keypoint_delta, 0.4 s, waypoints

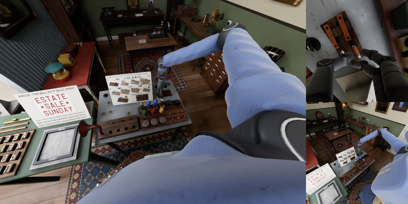R 78 832 710, 0 100 0, -29 0 -96, 7, tips 0 -22 177, 15 21 178, -15 -6 164. Base. Head -20 54. Camera 888, 0 82 58, 100 0 0

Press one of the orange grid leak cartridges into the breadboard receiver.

R500508500498500496500500505t500500500i500500500m500496497
